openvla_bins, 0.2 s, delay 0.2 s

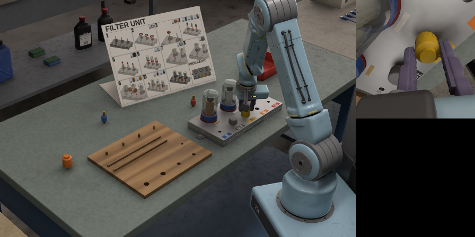R 223 -38 1907, -5 72 70, 99 -4 11, 28. Base. Camera 1918, 4 -84 -55

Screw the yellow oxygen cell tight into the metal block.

129 126 130 126 178 159 63 128 128 128
